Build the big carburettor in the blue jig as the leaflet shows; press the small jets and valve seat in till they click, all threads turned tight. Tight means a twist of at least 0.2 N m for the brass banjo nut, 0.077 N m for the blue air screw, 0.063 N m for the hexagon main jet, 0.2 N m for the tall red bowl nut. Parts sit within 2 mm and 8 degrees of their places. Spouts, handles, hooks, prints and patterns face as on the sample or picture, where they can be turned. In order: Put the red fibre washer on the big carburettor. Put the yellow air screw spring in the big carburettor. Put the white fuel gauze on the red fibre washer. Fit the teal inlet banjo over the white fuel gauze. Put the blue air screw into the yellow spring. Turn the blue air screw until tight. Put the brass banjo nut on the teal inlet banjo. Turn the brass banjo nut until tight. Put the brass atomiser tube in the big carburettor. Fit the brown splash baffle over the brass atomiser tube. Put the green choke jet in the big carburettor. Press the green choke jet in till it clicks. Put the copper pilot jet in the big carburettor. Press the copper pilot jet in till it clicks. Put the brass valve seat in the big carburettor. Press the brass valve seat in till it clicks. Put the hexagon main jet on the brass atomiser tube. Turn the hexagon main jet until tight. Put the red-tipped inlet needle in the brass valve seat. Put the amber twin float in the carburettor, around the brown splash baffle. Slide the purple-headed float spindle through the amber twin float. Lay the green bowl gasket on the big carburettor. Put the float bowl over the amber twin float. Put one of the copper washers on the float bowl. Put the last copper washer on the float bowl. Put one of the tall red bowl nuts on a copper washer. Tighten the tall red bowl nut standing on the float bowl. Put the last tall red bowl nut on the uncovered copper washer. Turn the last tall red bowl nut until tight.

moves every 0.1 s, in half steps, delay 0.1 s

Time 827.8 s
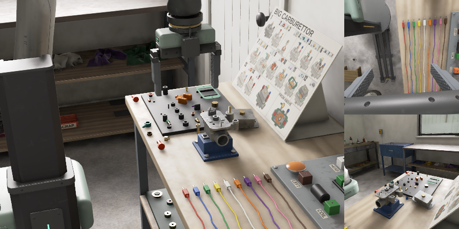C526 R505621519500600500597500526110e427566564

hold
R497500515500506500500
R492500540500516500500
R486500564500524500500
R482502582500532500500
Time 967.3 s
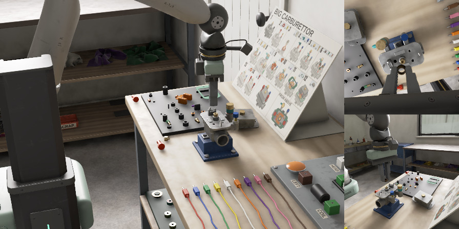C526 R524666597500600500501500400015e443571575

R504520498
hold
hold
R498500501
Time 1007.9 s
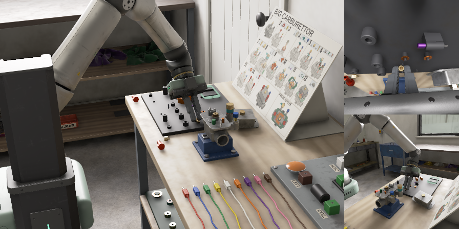C526 R514696635526576441592500540010e462594611

Re524508481
Re533510473
Re537514471
Re536516470
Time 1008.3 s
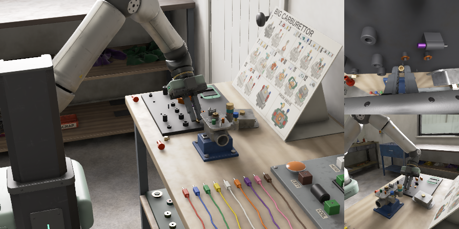C526 R514696635526576441592500540010e467595607

Re536518470
R500498500e531514472
R500490500504502500500e515500476
R497486499512506501500
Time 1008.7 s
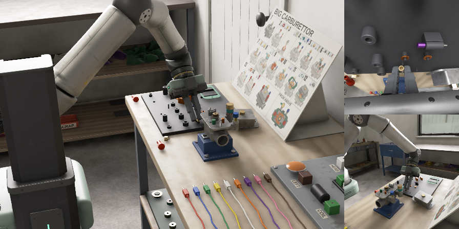C526 R514696635526576441592500540010e474598601

R497486499524512499500
R496490497531516499500
R494492497533518498500
R494494497535518497500
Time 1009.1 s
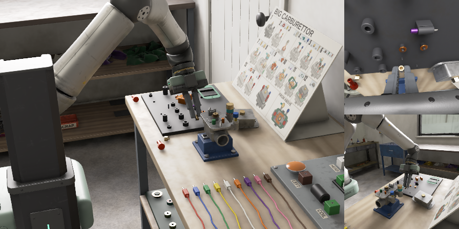C526 R513694634522585452595493532010e472593593

R494494497535516497500
R493494495534516500500
R492494498534518500500e480474449
R492494498533518498500
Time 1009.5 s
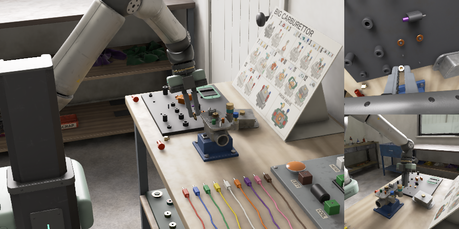C526 R512692634519594472598485517010e468586583

R493494495533516498500
R493494495535516497500
R493496495536518499500
R492496498534518500500
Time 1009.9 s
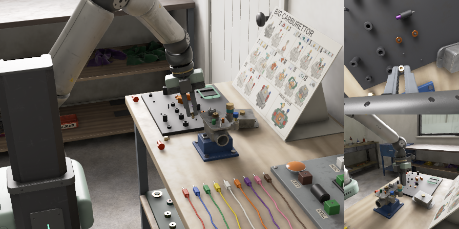C526 R510691633518598495598482499010e461580573

R492496498533516498500
R491494496533516498500
R493496495533516498500
R493496495535516497500
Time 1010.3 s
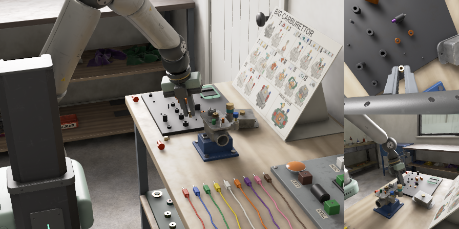C526 R508690632520596518597483482010e455576565

R491496496535518497500
R491496496534518500500
R491498496534516500500
R493500495535516497500
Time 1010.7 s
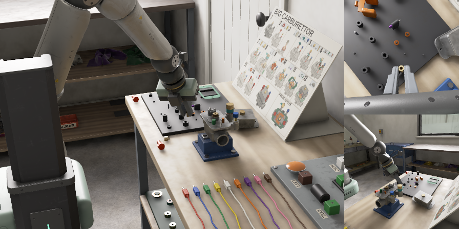C526 R507689631525589539593489465010e451574557

R491502496535516497500
R494506497531514499500
R496510497520510499500
R498512501511506499500
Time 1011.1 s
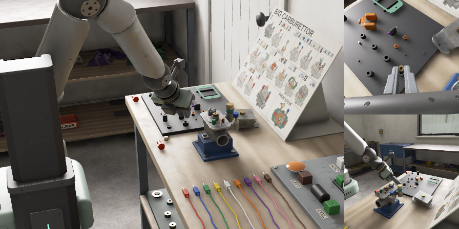C526 R505689630532576556588498452010e452577547

R499508503
hold
hold
R500504500
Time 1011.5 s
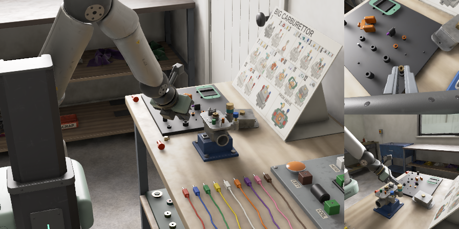C526 R505691630534573559587500450010e454578547

R500510500
R499510503
R500506500
R500504500
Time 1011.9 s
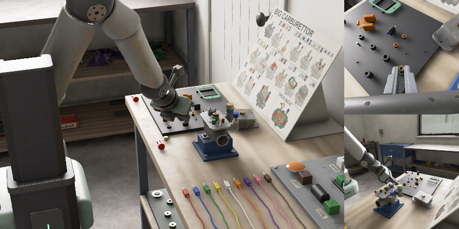C526 R505693630534573559587500450010e456579548

R500506500
R500506500
R500504500
R500502500
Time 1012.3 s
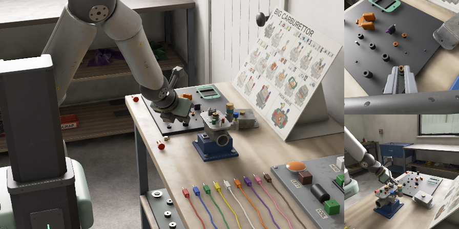C526 R505694630534573559587500450010e457579548

hold
hold
R500500500500500500507
R500498500
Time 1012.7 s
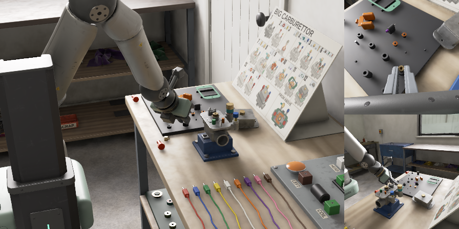C526 R505694630534573559587500450010e457579548

hold
hold
hold
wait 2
R500490500
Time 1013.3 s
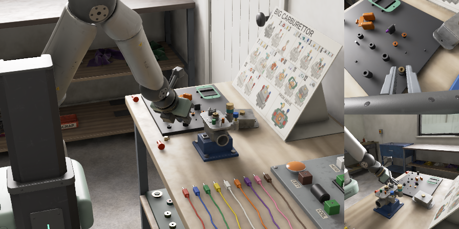C526 R505694630534573559587500450017e457579548

R500482500496498502500
R500484500485498506500
R500492500473496512500
R498496501467494515500
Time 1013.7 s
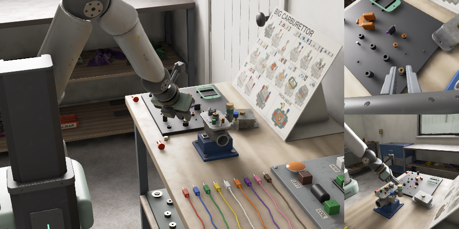C526 R505691630530581551588498452017e452576551

R501498497466494513500
R499498498466494513500e497494542
R500496500466496513500
R501496497465496514500
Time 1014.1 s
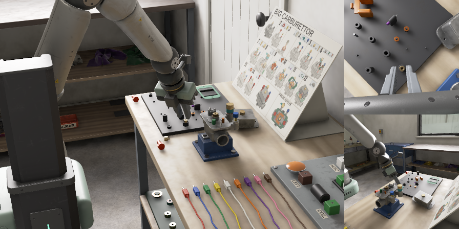C526 R505690630520592533590497456017e451574558

R500496500465494514500
R501498497466494513500
R501498497466494513509
R499498498466494513500e539524531
